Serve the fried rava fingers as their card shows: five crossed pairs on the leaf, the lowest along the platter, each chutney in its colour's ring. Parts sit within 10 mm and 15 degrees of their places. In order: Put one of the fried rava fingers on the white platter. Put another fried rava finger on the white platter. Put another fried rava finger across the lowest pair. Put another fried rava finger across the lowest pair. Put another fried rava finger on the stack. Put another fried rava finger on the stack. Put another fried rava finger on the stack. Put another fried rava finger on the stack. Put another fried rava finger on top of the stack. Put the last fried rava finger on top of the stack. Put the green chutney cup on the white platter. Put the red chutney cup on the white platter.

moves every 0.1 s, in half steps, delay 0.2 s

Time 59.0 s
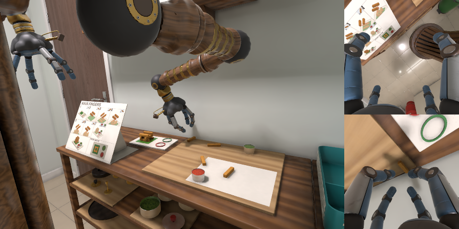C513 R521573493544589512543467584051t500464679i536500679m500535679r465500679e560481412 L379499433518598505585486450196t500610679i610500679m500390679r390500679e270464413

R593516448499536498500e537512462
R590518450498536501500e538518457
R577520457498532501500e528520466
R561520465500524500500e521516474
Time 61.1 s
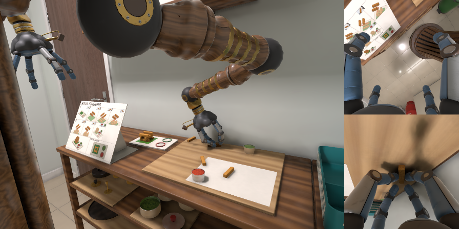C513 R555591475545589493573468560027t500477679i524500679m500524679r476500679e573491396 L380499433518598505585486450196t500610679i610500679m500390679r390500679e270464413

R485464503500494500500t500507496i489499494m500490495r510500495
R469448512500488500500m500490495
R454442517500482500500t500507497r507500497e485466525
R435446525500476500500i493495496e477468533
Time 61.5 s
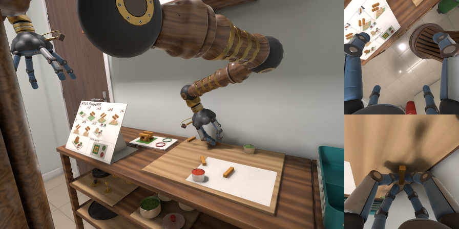C513 R552586476545589494571468562018t500480678i520502677m500517676r483500675e573488397 L380499433518598505585486450196t500610679i610500679m500390679r390500679e270464413

R422452532500470500500e472470536
R416458533500468500500i493494497m500499500e467474540
R416464533500468500500t500504498i494494498r500499500e466482538
R417470535500468500500t500503498i495493498m500501501r499500501e463490538
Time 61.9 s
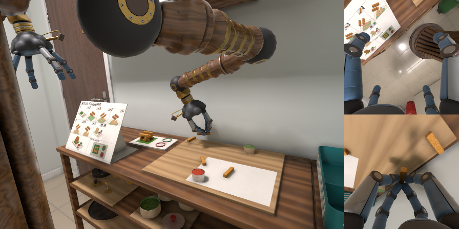C513 R537574483546589504557467575013t500481678i519503677m500513673r487500674e568480404 L380499433518598505585486450196t500610679i610500679m500390679r390500679e270464413

R416476533500466500500i496494498m500502501r498500501e460486540
R417482531500466500500t500502499i497494499m500503502r497500502e460490537
R417484531498468501500i498495499m500504502r496500502e461498534
R416486533501468502500i497495498m500502501r497500501e457492537
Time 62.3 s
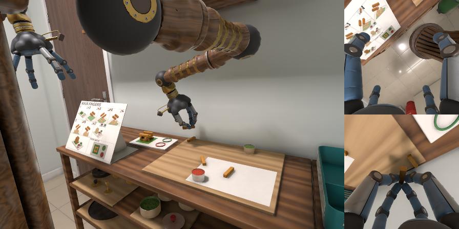C513 R521569491544589513539468586014t500480678i520502678m500513674r486500674e561478411 L379499433518598505585487450196t500610679i610500679m500390679r390500679e270464413

R418496532501468502500i497496498e457498532
R418498532501466502500m500501500e455502533
R416500533501466502500t500504498i496497498e452506533
R417506531501468502500t500505497i494496497m500499499r502500499e454508532
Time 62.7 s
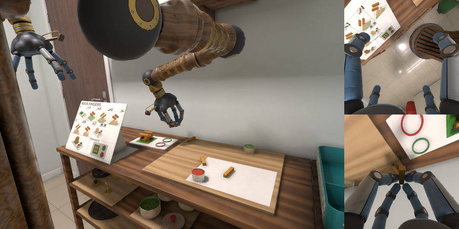C513 R499567500538589525514468594018t500479678i521501678m500516676r483500676e550476420 L379499433518598505585486450196t500610679i610500679m500390679r390500679e270464413

R418506532501468502500i493496497m500497499r503500499
R417512531501466502500t500505497i492496496m500496498r504500498
R418512532501468502500t500506497i491496495m500496498r504500498e449514525
R430516526500472500500e453514523
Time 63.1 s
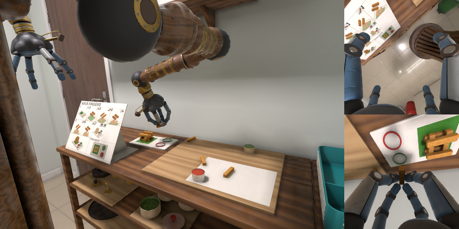C513 R480568508531589533490469594016t500480677i521501678m500515675r485500675e539478427 L379499433518598505585486450196t500610679i610500679m500390679r390500679e270464413

R448518519503478501500i491495496e465510517
R465518509503486501500e480514509
R480508506501492502500e485510506
R494502502501496502500e492508503
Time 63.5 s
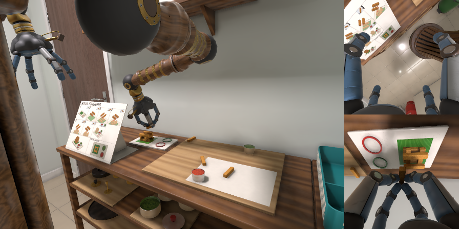C513 R465573514524589538472469591013t500480677i520502677m500513674r487500674e531480431 L379500433518598505585486450196t500610679i610500679m500390679r390500679e270464413

hold
R501502494
Rt500504498i493495496m500501500r499500500
R501500497
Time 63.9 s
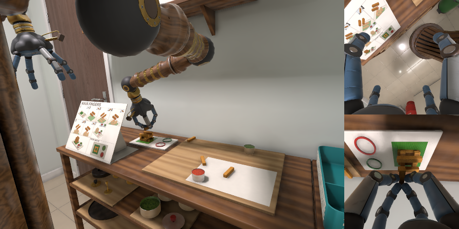C513 R464573514523589539470468590013t500480677i520502678m500513674r487500674e531481431 L380499433518598505585486450196t500610679i610500679m500390679r390500679e270464413

R501514497m500501501
R502526496t500506497i493494496
R502526496i492494496m500499500r501500500
R501518497t500505498i494496497
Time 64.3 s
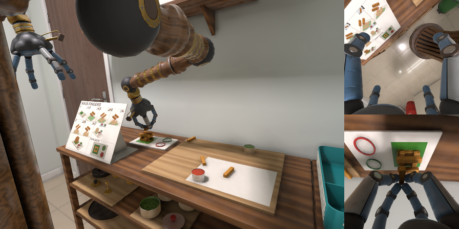C513 R463576514523589539470468590014t500480677i520502677m500514674r486500674e530483431 L379499433518598505585486450196t500610679i610500679m500390679r390500679e270464413

R501510497t500501499i498499499m500500499
R501504497t500499500i501500500m500501500r499500500
Rt500498500i501500500m500502500r498500500
R501500497t500498500i502499500m500503501r497500500
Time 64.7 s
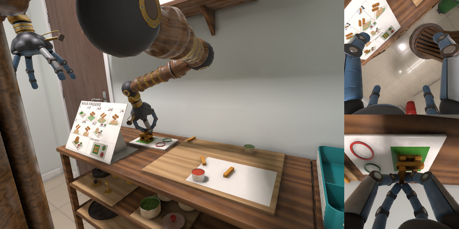C513 R464579514523589539470468590014t500480678i521502678m500513674r487500674e530485431 L379499433518598505585486450196t500610679i610500679m500390679r390500679e270464413

Rt500498500i502499500m500504501r496500501
R501496497m500503500r497500500
R501480497t500492500i508499500m500510502r489500502e497488502
R502464496t500486500i514499500m500518503r482500503e503476501
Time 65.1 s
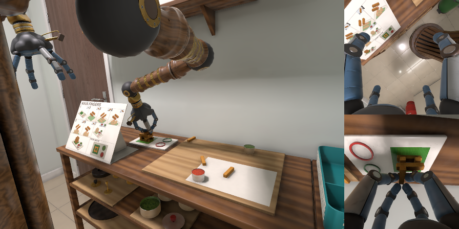C513 R463580514523589539470468590020t500477678i523502678m500516675r484500674e530485431 L379499433518598505585486450196t500610679i610500679m500390679r390500679e270464413

R510458493499500503500t500482501i518499501m500523504r476500504e511478498
R522464490t500481501i520499501m500524503r475500503e523482491
R539484483499500506500t500481501i520499501m500523502r477500502e540494480
R555502474498500508500t500481500i520500500m500521500r478500501e559506469
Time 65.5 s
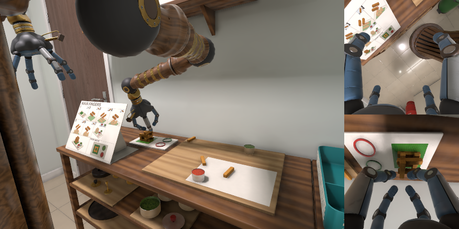C513 R465573514522589539470468590054t500461678i538501678m500535678r465500677e534480429 L379499433518598505585486450196t500610679i610500679m500390679r390500679e270464413

R574498463498502511500t500482500i520500500m500520500r480500501e576500455
R588492452498502511500t500482500i519500500m500520500r480500500e591498442
R587482447499502513500t500487500i514500500m500515500e593490434
R584488442497502514500t500492500i509500500r491500500e592502425
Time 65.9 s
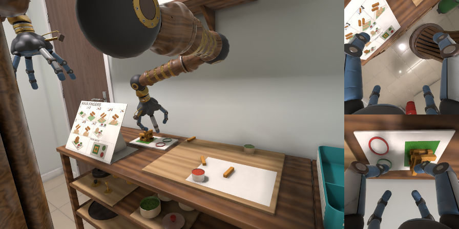C513 R478572507517591538473467590102t500438679i561500679m500560679r439500679e551479419 L380499434518598505585486450196t500610679i610500679m500390679r390500679e270464413

R578484441496502515500e583496423
R574492435495502513500e576500421
R568492429496502512500e571502417
R564492427497502514500e569504409
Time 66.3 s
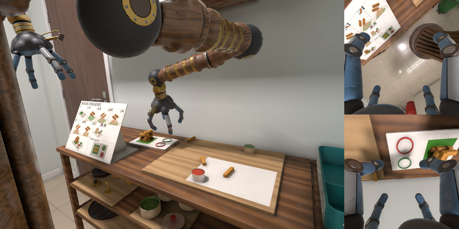C513 R495569495508593537478466591124t500428679i572500679m500572679r428500679e570478402 L379499433518598505585486450196t500610679i610500679m500390679r390500679e270465413

R560496422497502514500e563508405
R556498420497502514500e555506407
R553500418496502512500e553504400
R551500416495502513500e546504398
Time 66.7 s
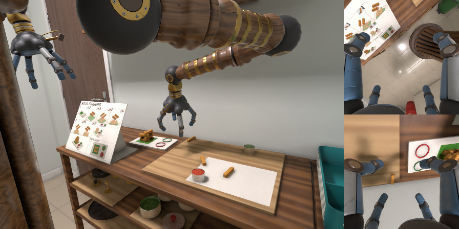C513 R509568478499593535482465592124t500428679i572500679m500572679r428500679e585479380 L380500433518598504585486450196t500610679i610500679m500390679r390500679e270464413

R551502416496502515500e538504396
R550504417497502514500e533506392
R549508415497500514500e528504389
R549510415497500514500
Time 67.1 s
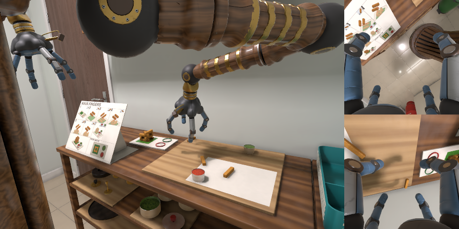C513 R520568460490594534487465593124t500428679i572500679m500572679r428500679e594480356 L380499433518598505585486450196t500610679i610500679m500390679r390500679e270464413

R550510414496502512500
R550510414495502513500
R550512417496502515500
R551516419497502514500e494502392
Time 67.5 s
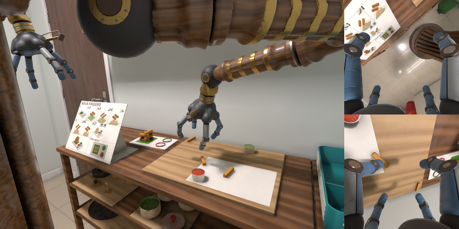C513 R530571441481593532492466594124t500428679i572500679m500572679r428500679e597481329 L380499433518598505585486450196t500610679i610500679m500390679r390500679e270464413

R551518419497502514500
R550518422496502512500
R544516433498500511500
R534518447497500509500
